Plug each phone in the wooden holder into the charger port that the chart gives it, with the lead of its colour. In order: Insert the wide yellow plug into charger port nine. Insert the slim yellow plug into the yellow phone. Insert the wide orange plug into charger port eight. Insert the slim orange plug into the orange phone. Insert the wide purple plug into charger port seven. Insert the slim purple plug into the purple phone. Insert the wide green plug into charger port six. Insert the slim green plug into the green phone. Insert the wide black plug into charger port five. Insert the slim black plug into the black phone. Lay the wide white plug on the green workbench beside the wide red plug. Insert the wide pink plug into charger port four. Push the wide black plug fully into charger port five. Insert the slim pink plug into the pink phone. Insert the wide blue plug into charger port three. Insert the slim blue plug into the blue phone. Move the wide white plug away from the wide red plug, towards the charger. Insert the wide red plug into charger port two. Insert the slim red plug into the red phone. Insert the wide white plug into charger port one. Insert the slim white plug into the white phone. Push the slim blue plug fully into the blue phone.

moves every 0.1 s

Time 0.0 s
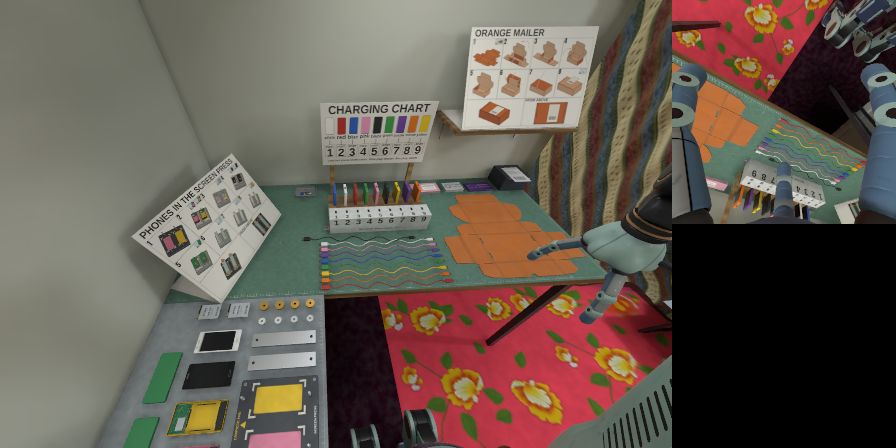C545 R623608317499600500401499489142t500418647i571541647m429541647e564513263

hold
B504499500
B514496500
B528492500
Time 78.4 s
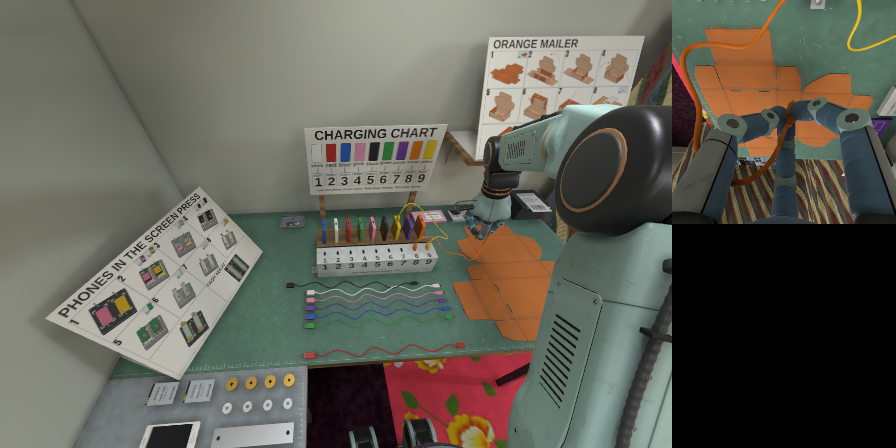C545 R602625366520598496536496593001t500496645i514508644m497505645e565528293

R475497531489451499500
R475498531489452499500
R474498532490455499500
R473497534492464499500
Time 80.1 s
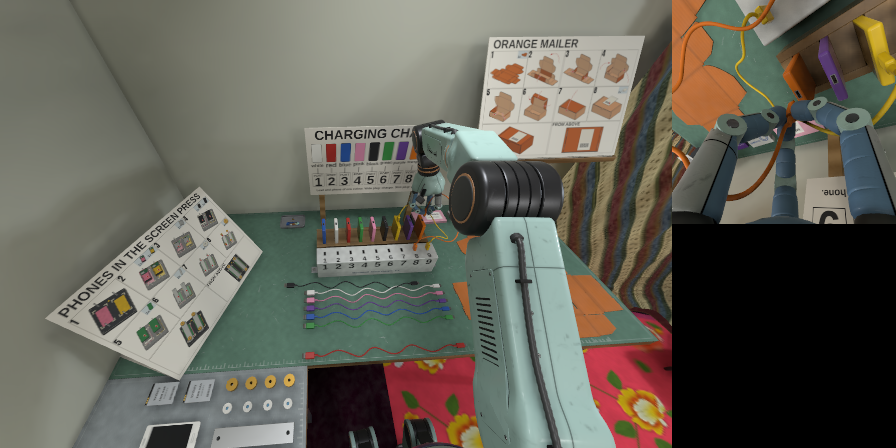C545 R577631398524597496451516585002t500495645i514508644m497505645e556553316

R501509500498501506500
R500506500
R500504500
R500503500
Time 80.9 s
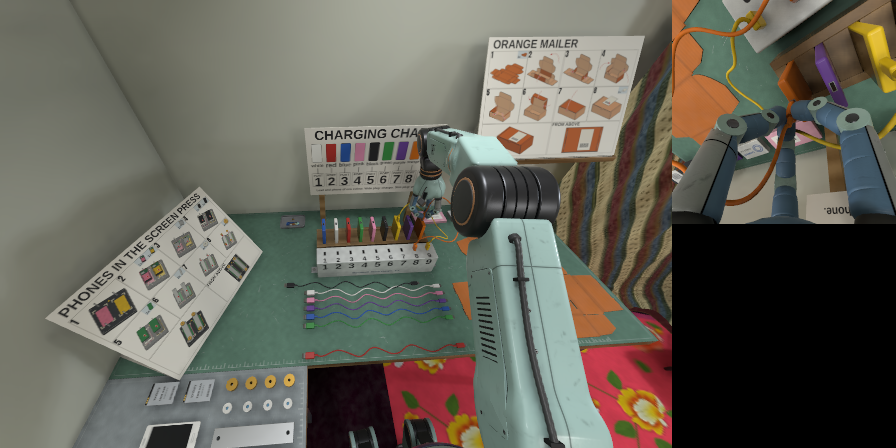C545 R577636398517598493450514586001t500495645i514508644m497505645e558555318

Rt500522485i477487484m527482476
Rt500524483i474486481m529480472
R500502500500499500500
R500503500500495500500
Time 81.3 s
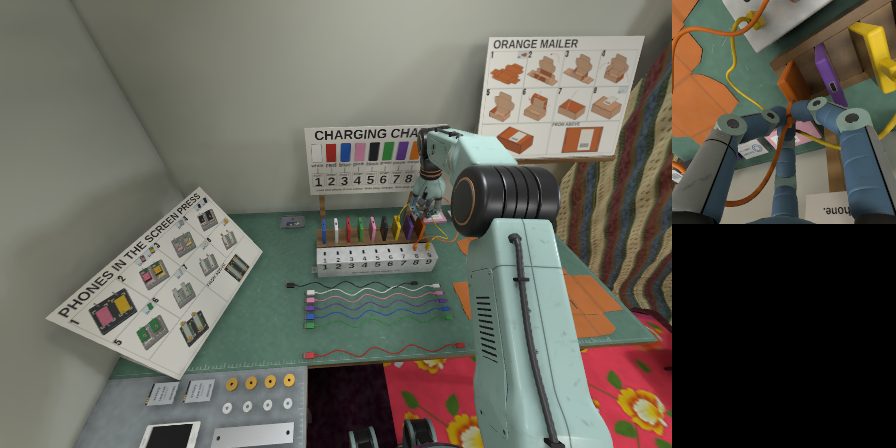C545 R577636398517598494449514585001t500496645i514508643m497505645e558555318

R500504500500492500500
R500505500500491500500
R500505500500493500500
R500505499500503500500
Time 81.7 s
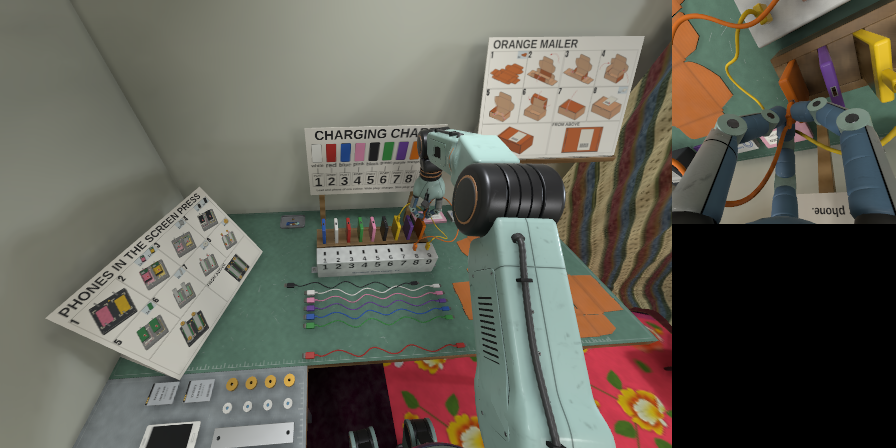C545 R577636398517598496441513580001t500496645i513508643m496504645e558554317

R500506499500513500500
R501506499499518500500
R501507499499517500500i475486482
R500507499499506500500
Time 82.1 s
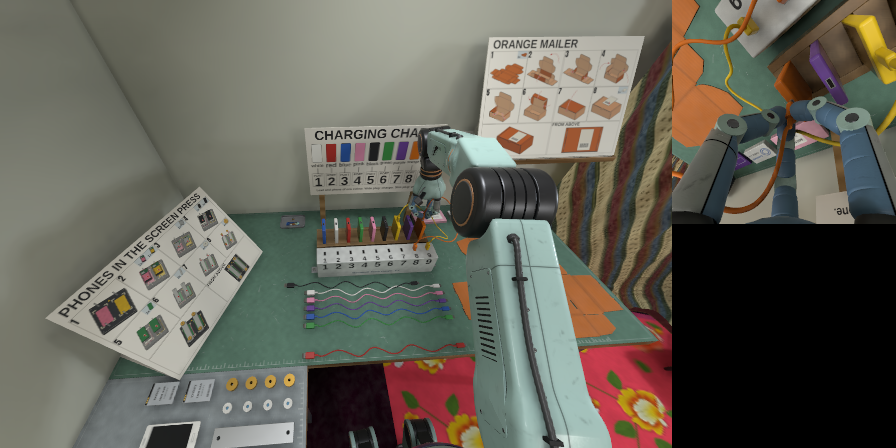C545 R577636398516598492460513591001t500496645i514507643m497504645e558556318

R500507500499494500500
R500507500500485500500
R501507500500483499500
R501508498502494499500
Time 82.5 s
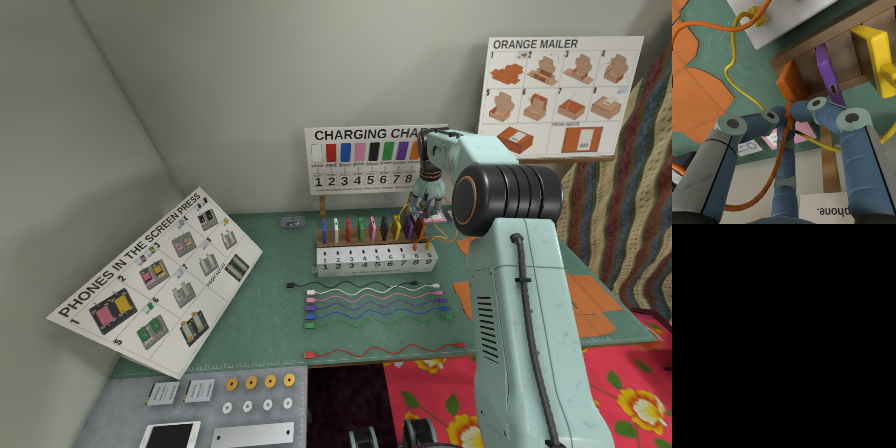C545 R577636398517598496444513582001t500496645i514507643m497504645e558554317

R500508498503507500500
R500508498500512498500
R500508500496510496500
R500509501494502499500
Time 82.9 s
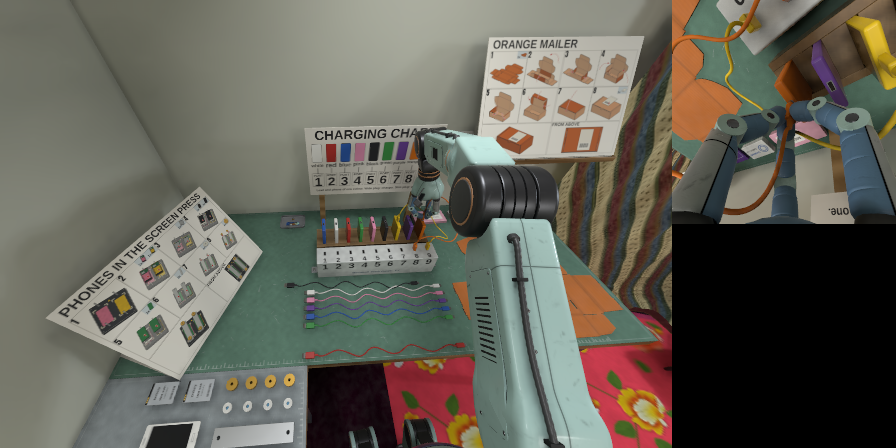C545 R576636398519598493456515589001t500496645i514507643m497504645e557555318

R502509502494494503500
R503509500498492505500
R502508498502495505500
R501508497502499501500
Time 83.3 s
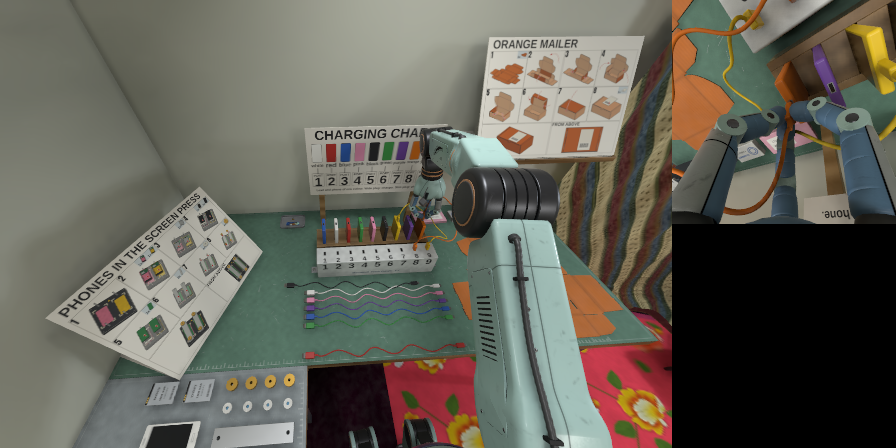C545 R577637398513599494448512584001t500496645i513507642m496504645e559556318

R500508498501502497500
R500508499500502497500
hold
R501508499499500499500
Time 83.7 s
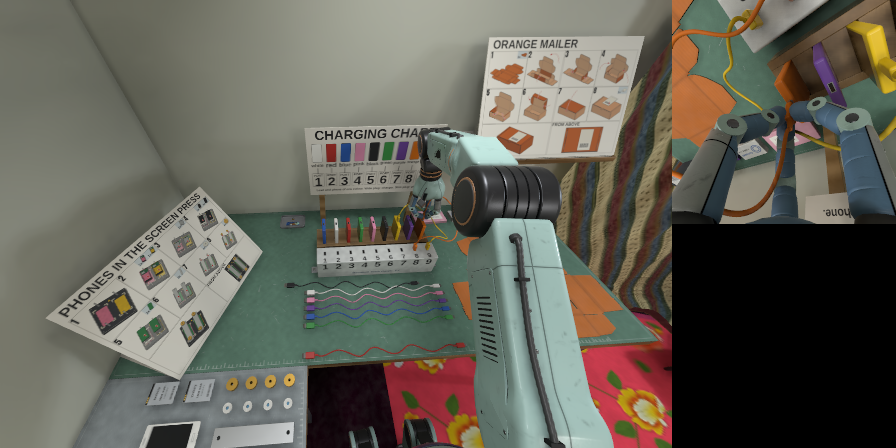C545 R577637398516599495450513586001t500496645i513507642m496504645e558555318

hold
hold
R501505499
R501500499
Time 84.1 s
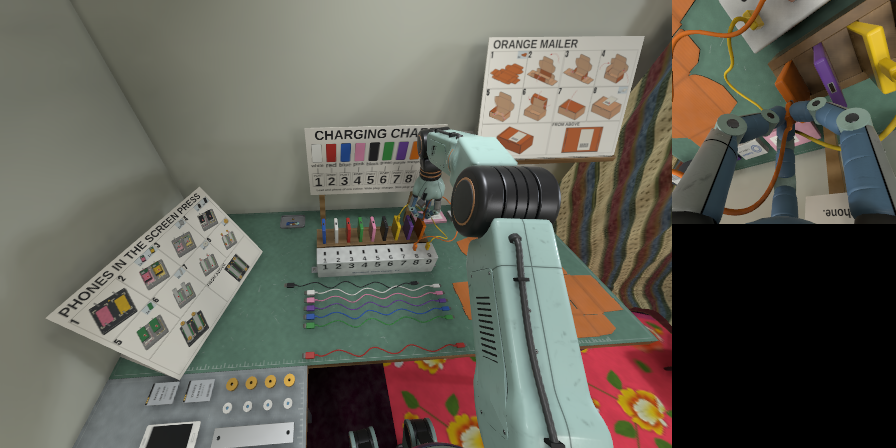C545 R576636398516598494450513586001t500496645i513507642m496504645e558555318

R501497499503502501500
R501496499510505504500
R501496499510505504500t500519488i481490489m523484481
R501498499505502502500i482491489m523485481
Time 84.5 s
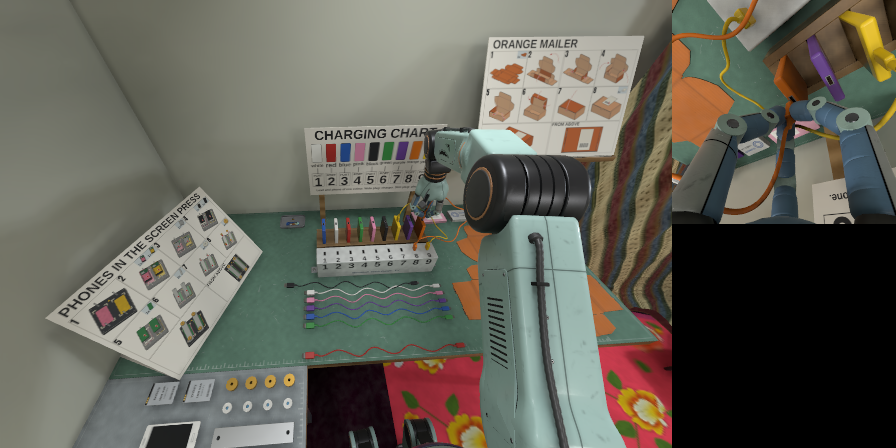C545 R577635398512599504454502589001t500495646i514507643m496504645e559549314

Rt500518489i483492491m521486483
hold
R500499500
Ri483491490
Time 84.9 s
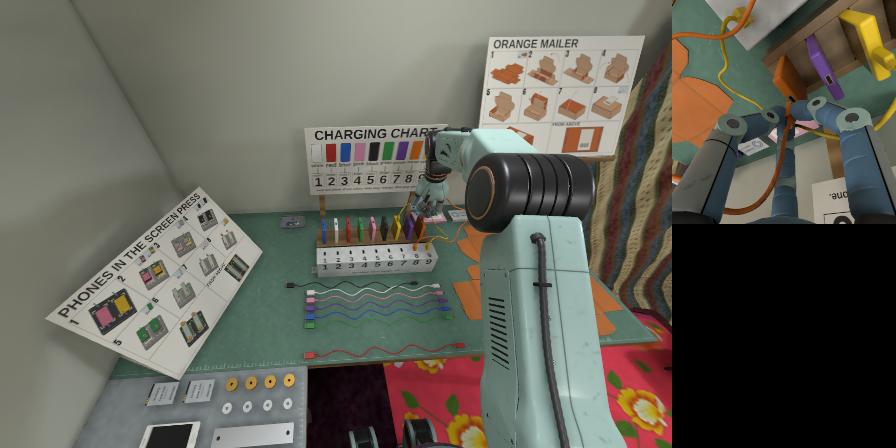C545 R577635398512599504454502589001t500495646i514507643m496504645e559548313

hold
R499500501500501498500
R499500501500501497500
R499501500
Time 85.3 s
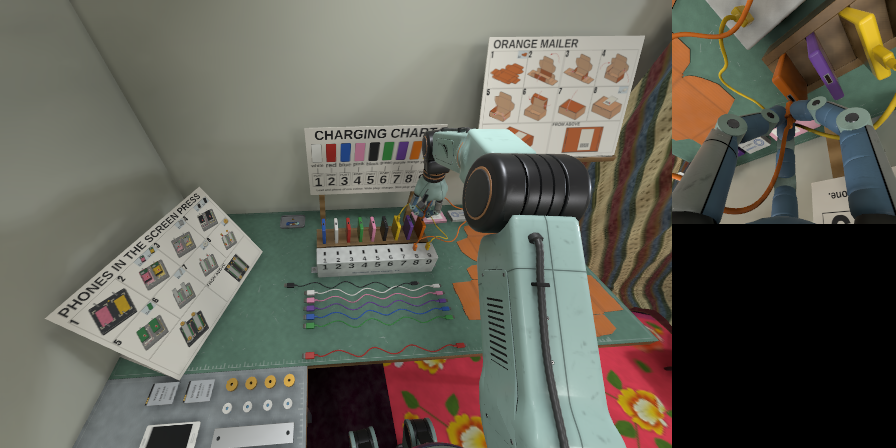C545 R577635398515599504455503589001t500495646i514507643m496504645e558548313

R500503500
R501504500
R501504500
R500504500
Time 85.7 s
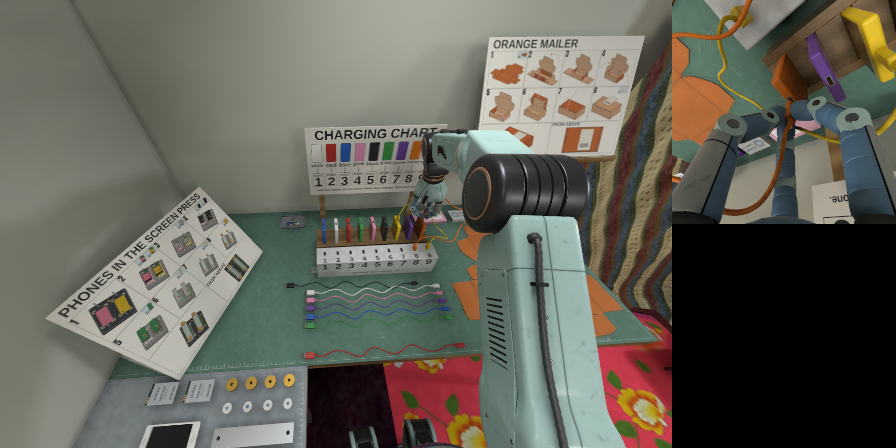C545 R577636398515599504455503589001t500495646i514507643m496504645e558548313

R500505500t500520486i480490487m524484479
R500504500t500523484i477488485m527482476
Rt500525482i475487482m529481472
hold
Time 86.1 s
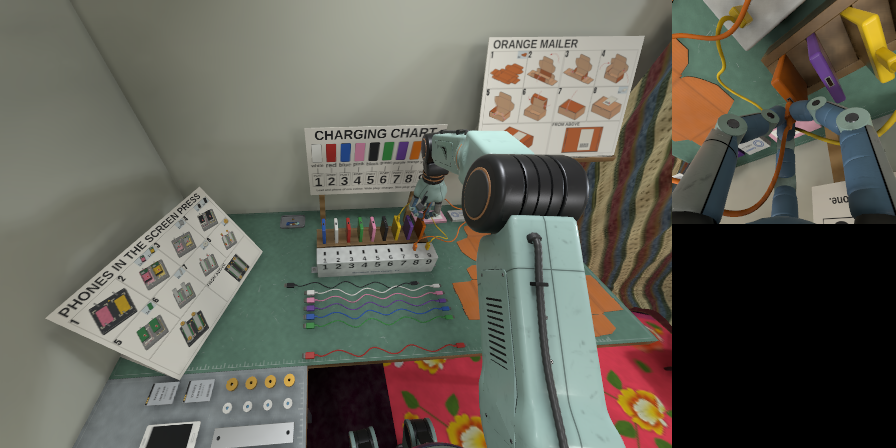C545 R577636398515599504455503589001t500495646i514507643m497504645e558548313

hold
R500504500500496500500
R500505500500491500500
R501506500499490500500
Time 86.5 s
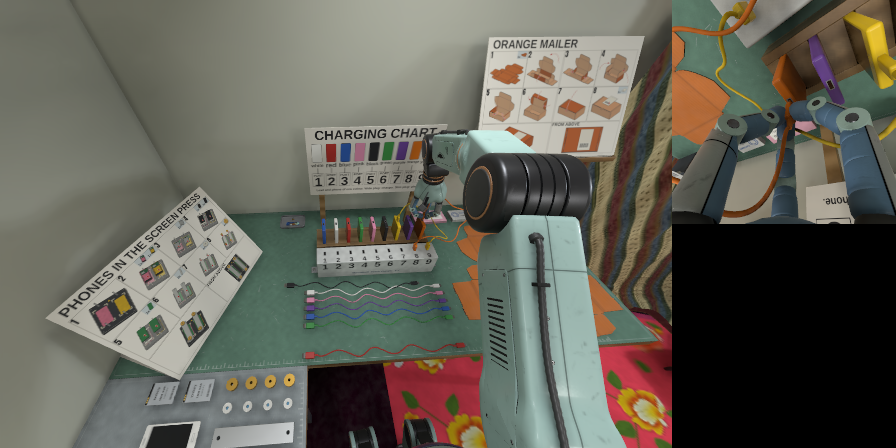C545 R576637398514599506449502586001t500495646i514507643m497504645e558548313

R501506501499494500500
R500506500500504500500i475487483
R500507499500513500500
R500507499499517500500
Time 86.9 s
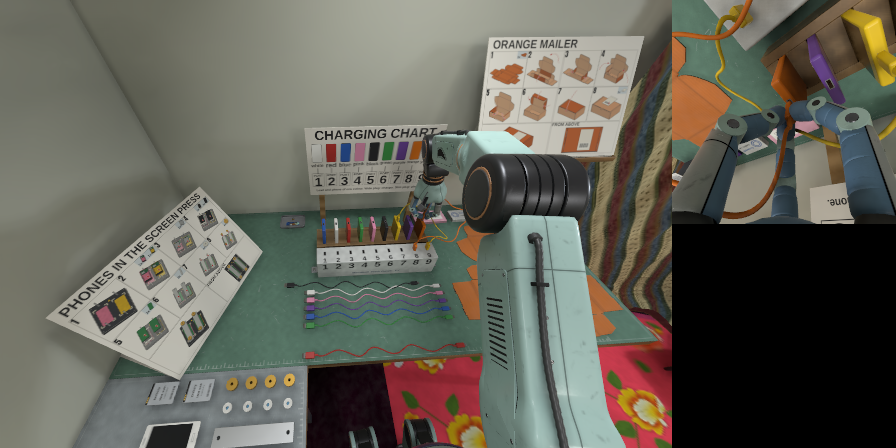C545 R577637398514599505456502590001t500495646i514507642m497504645e558548313

R501507500499516500500
R501507500500507499500
R500507500500495499500
R500507500499485500500
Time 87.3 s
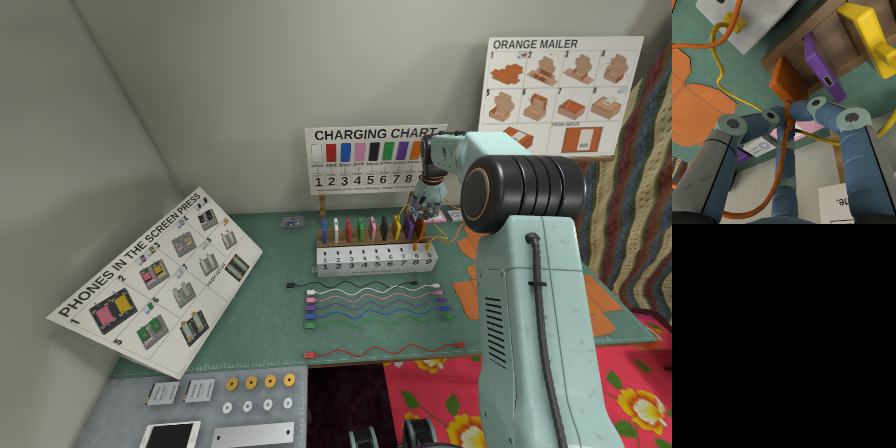C545 R577637398515599504459502591001t500495646i514506642m497504645e558549314

R501507501499483500500
R501508500502494500500
R500508498504506500500
R500508499501512498500
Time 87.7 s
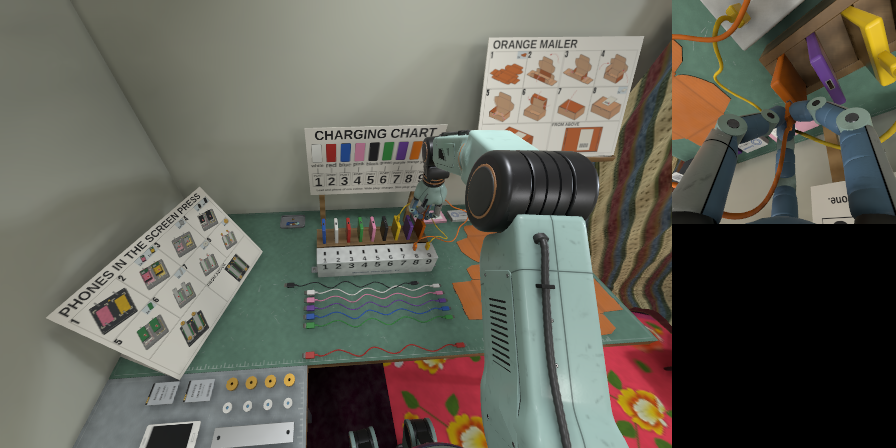C545 R577637398515599508455499590001t500495646i513507642m497504645e558546312

R499508501496510496500
R500508502493502498500
R501506502494494503500
R502506501499493505500
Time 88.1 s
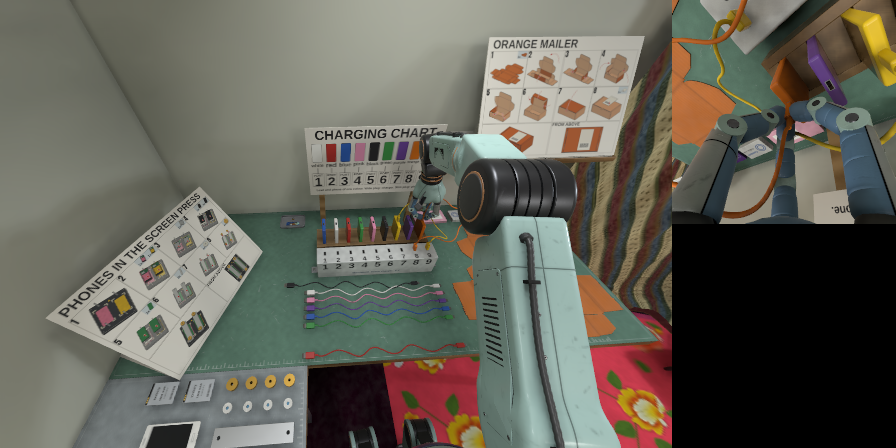C545 R577638398515599501457506590001t500495646i513507642m497504645e558551315

R503506500502495505500
R501506499502499501500
R499505500501502497500
hold
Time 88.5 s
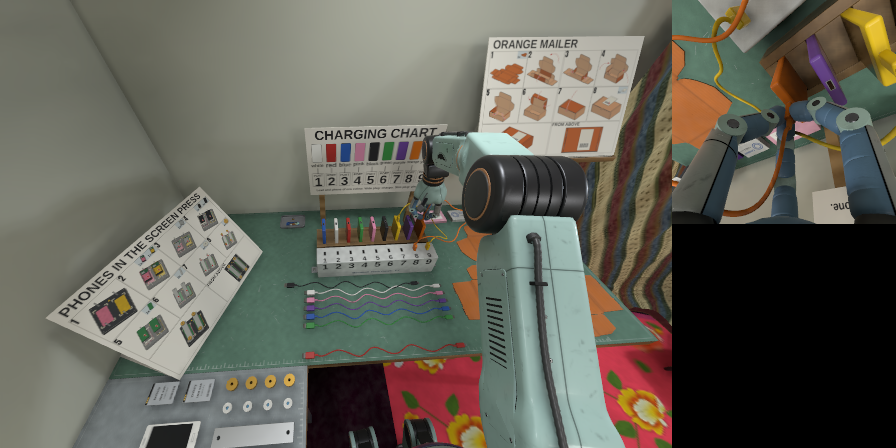C545 R577638398514599505455502589001t500495646i513507642m497504645e559549314

hold
hold
R500504500t500524483m529481473
R500502500t500515489i482491490m519487483
R500501500t500496497i496499499m499498496
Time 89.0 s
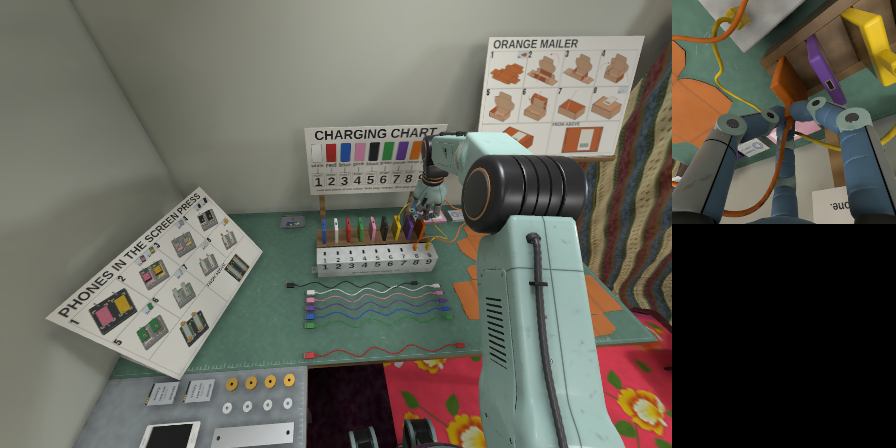C545 R577638398514599504455502589001t500495646i514507643m496504645e558549314

Rt500482501i506505504m484507501
Rt500482501i508506504m483509502
R501500500t500485502i509507504m485510503
R501498500t500494501i505503502m493505502
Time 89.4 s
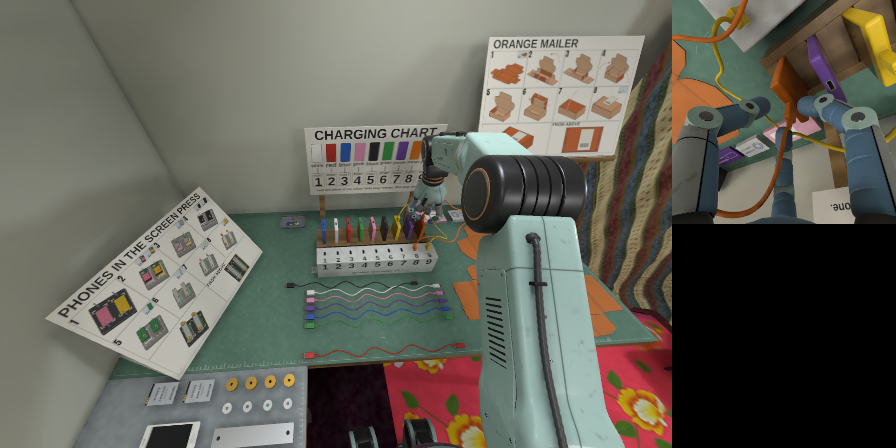C545 R577638398514599504455503589032t500476646i521512647m480512646e558549314

R500495500t500499500i501501500
R500490500
R499486500
R497481500
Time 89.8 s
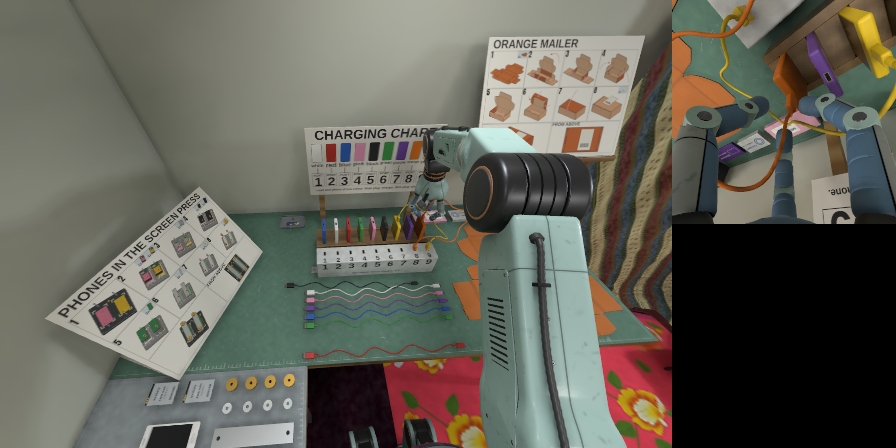C545 R576633398514599504455503589033t500476646i521512646m479513647e558548313

R495478499
R496485499
hold
hold
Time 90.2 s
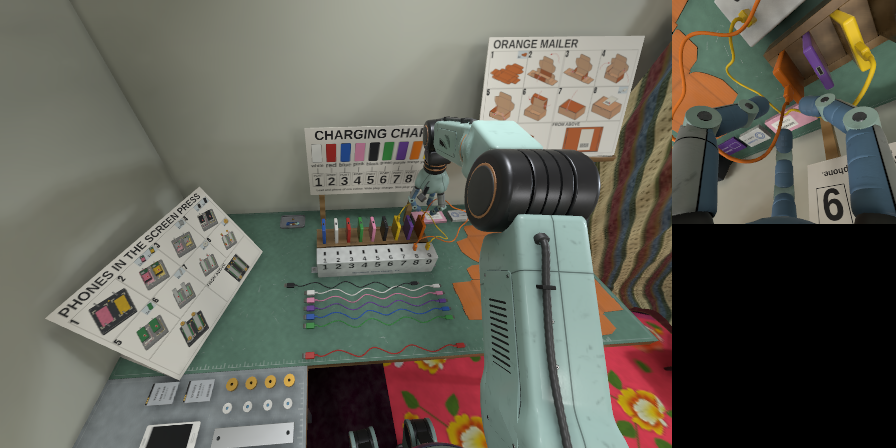C545 R575628398514599504455503589033t500476646i521512646m479513647e558546311

hold
R493488500
R485475498
R476465491500500501500
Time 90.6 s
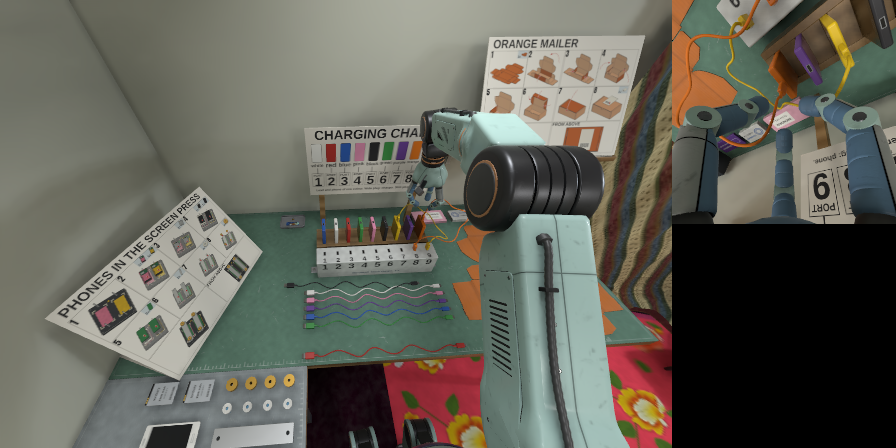C545 R571621397514599504455502589033t500476646i521512646m479513647e556544310

R471464482499499502500
R471476467499499503500
R474493454499499504500
R476502447499498504500
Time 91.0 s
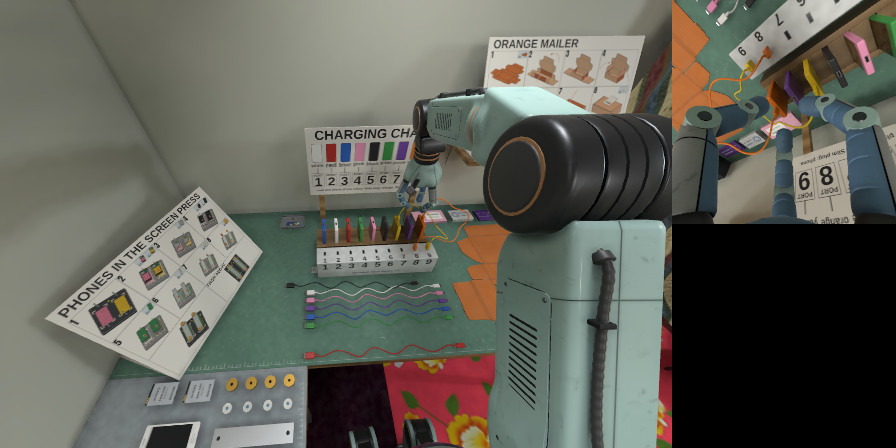C545 R560613384510599504454501589033t500476646i521512646m479513647e552531297

R477505445498498504500
R478507445498499503500
R477507446498499503500
R474509447498498504500
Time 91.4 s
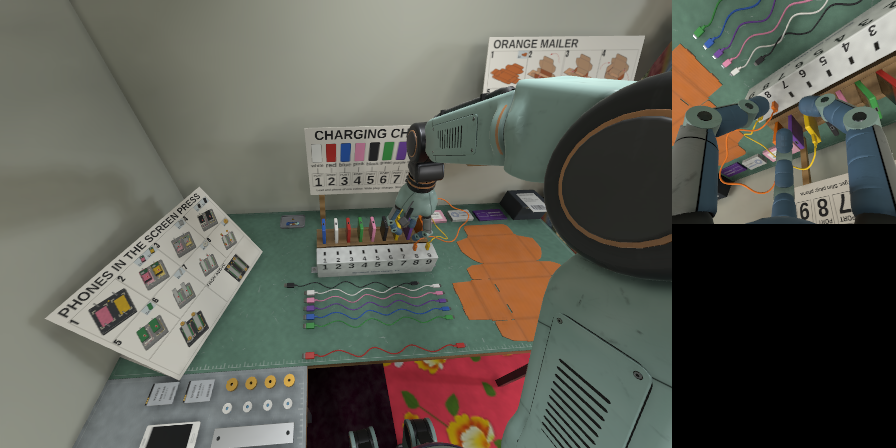C545 R548616358505600503451500587033t500476646i521512646m479513647e550519279

R469512452498498504500
R461517464498499504500
R454522476499499504500
R449526485499499504500
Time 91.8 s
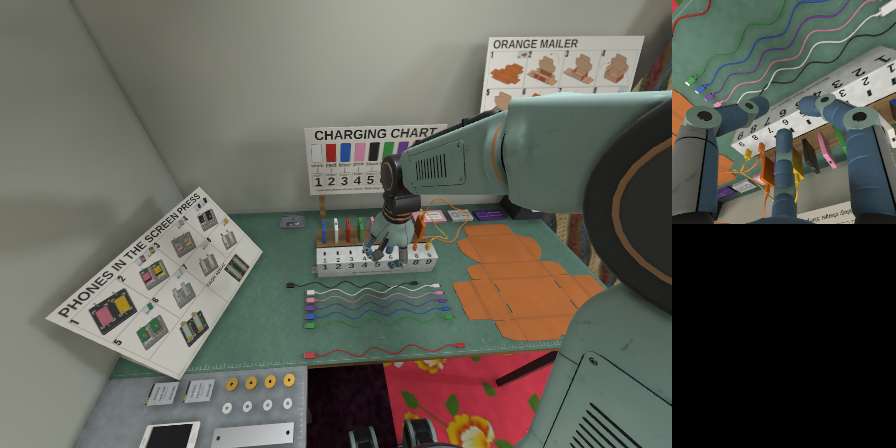C545 R530624343500600502450498586033t500476646i521512646m479513647e547515270

R448527490499499504500
R448528493499498504500
R448528493499498504500
R447528493499498505500
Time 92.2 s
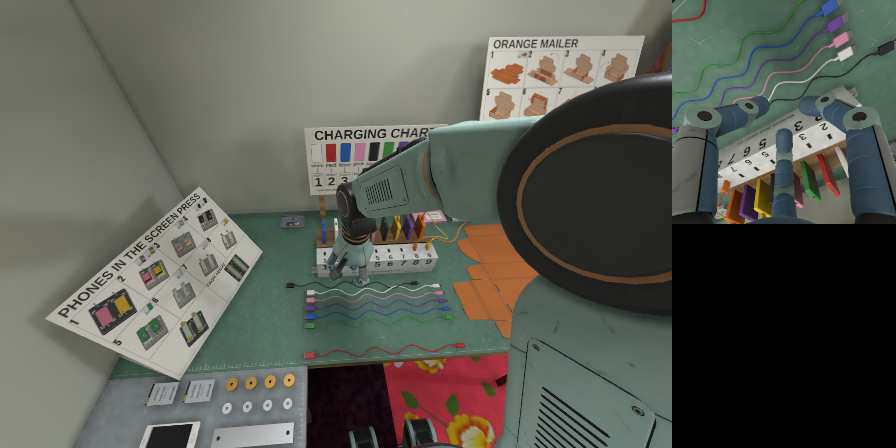C545 R507636339495600501448497585033t500476646i521512646m479513647e540519277

R447529493499499505500
R452533494499499504500
R460538495500499503500
R474541497500499503500
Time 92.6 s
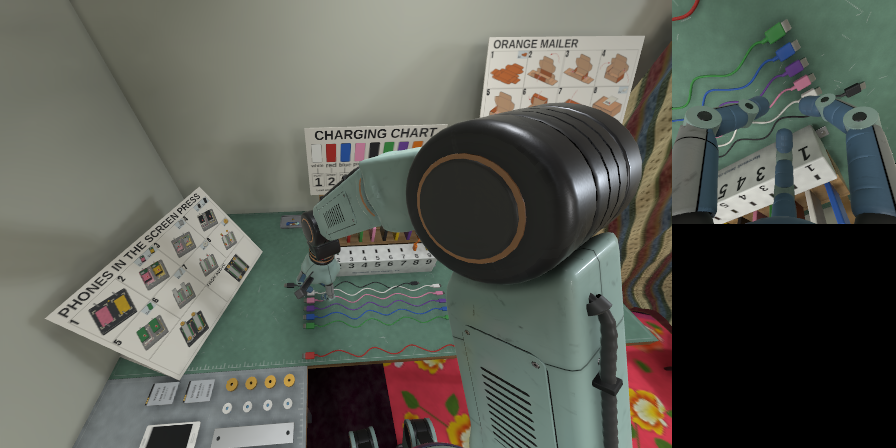C545 R489651336491600499446496584033t500476646i521512646m479513647e530526286

R489538500
R498530501
R500521501
R500511500
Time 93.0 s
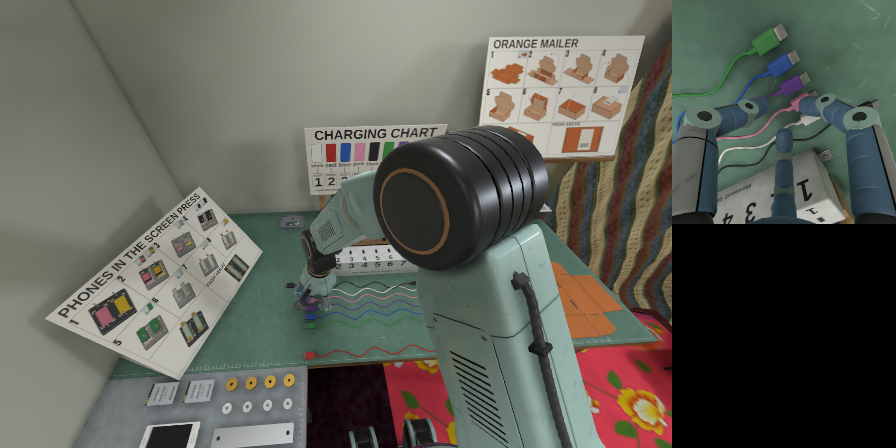C545 R487662337490599499446495584033t500476646i521512646m479513647e525532292

hold
hold
hold
Rt500504502i504502500m503498501
hold
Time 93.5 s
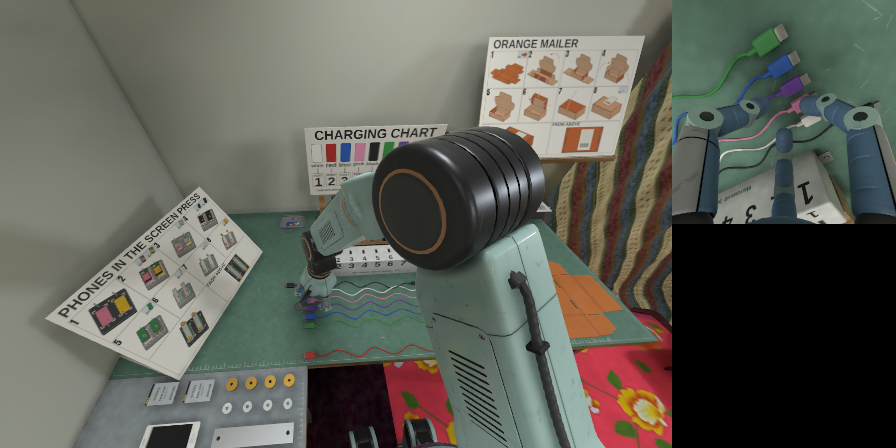C545 R487663337490599499446495584033t500476647i522513646m479512647e525533293

Rt500504501i504502500m503498500
Rt500506499i504503500m505497499
Ri505503500m505497499
hold
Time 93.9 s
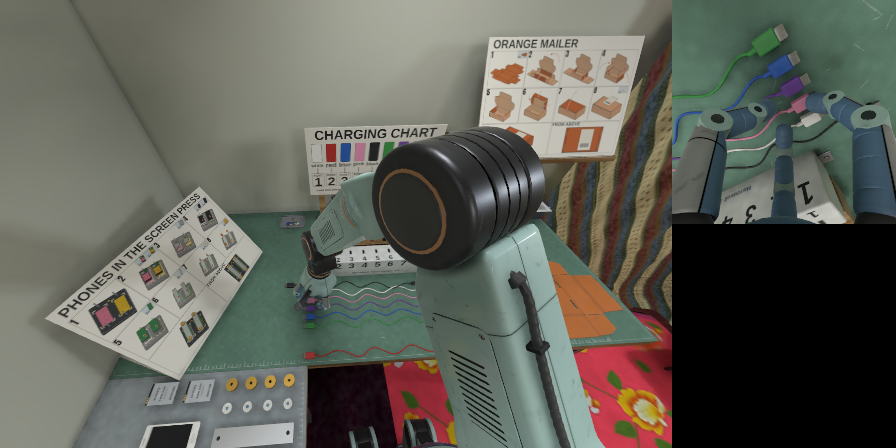C545 R487663337490599499446495584028t500484647i528516647m485509647e525533293

hold
hold
hold
R502506497
R503513494500499500500
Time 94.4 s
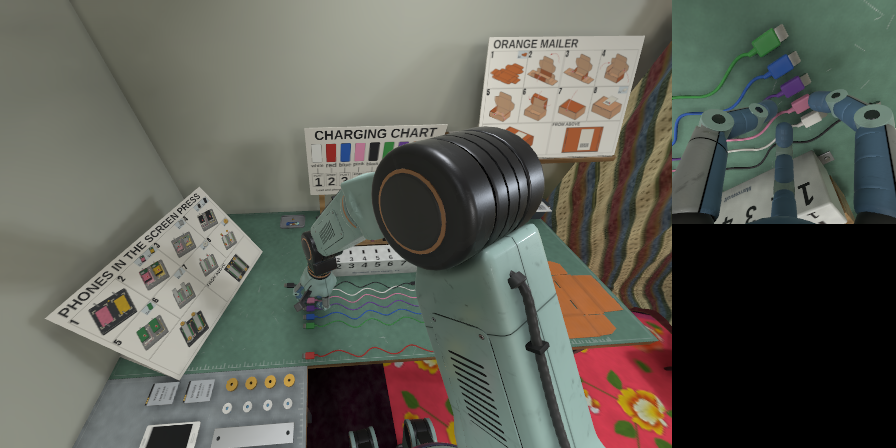C545 R488664336490599500446495584028t500484647i529517647m486508647e525533293

R502515495
R501513498
R501510499
R500507499
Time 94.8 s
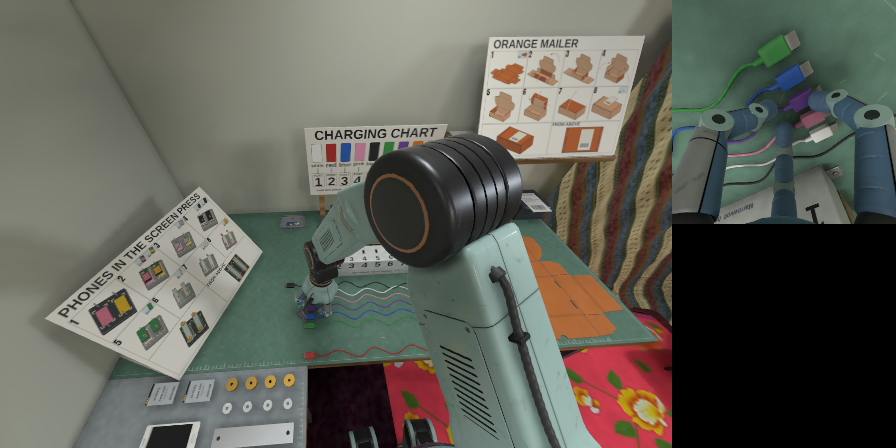C545 R488670335490599499445495584028t500484647i529517647m486508647e523536295

R499504500
R498504500
R497504500
hold
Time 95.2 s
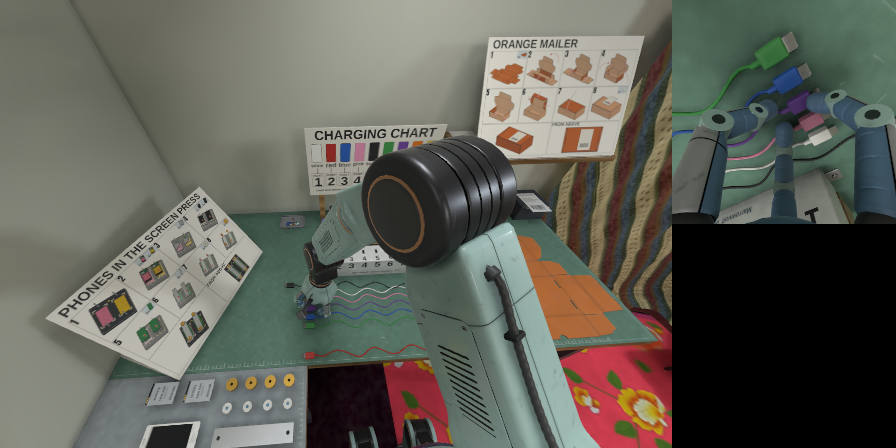C545 R487670335489599500446494584026t500484647i528516645m486508647e523536296

R499503499
hold
hold
Ri501501501
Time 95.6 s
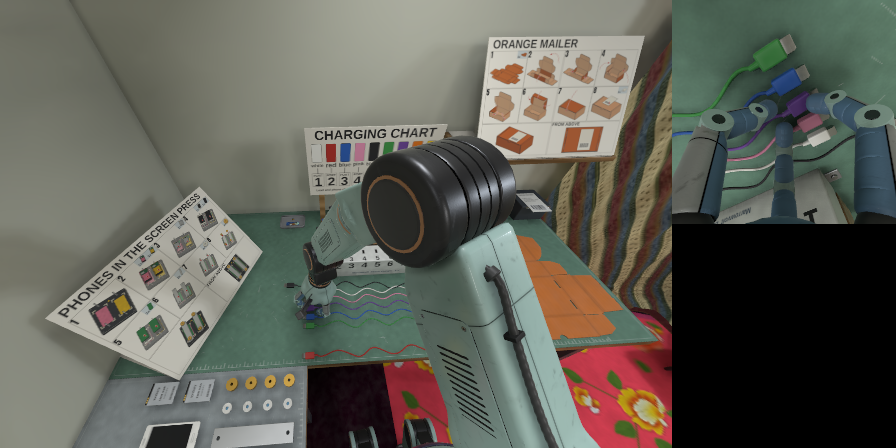C545 R487670335489599500446494584027t500484647i528516645m486508647e523536296

Rt500506500m504497500
R500503500
Rt500506499m504497499
Rt500508497m506497498
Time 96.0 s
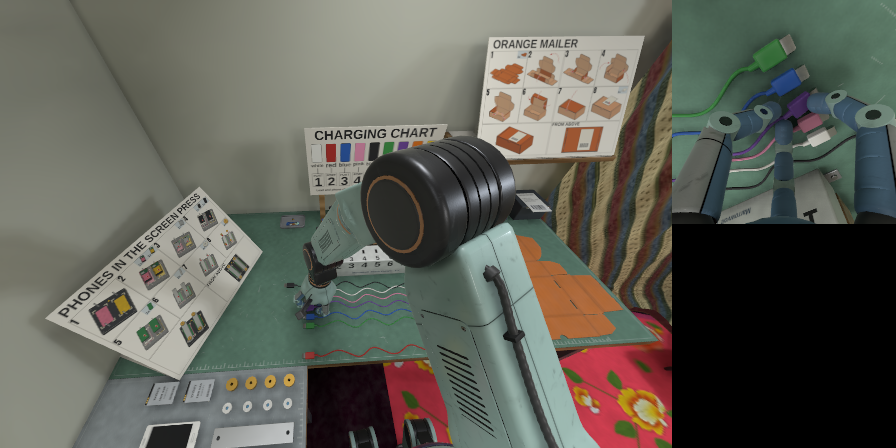C545 R487670335489599499446494584022t500488647i528517645m489506647e523536296

Rm506497497
Rm505497498
Rm506496497
Rt500507498
Rt500508497m506496496
